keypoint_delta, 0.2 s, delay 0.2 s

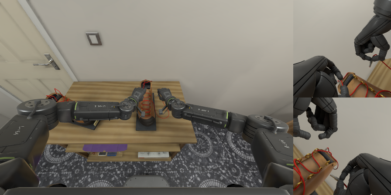R 81 529 461, -21 81 55, -27 -59 76, 0, tips 16 31 90, 16 45 91, 5 38 54, -8 35 48, -18 34 44. L -17 502 438, 19 79 58, -37 61 -70, 6, tips 14 -26 91, 15 -53 91, 6 -36 62, -8 -34 55, -18 -32 50. Base. Head 0 50. Camera 718, 0 77 64, 100 0 0

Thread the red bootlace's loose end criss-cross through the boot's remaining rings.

R511534521463500480471502483t501504498i500497498m500500500r500500500l500500500 L496545484535461539520459529t500500500i500500500m500501500r500500499l500500500 B500500500 E500500
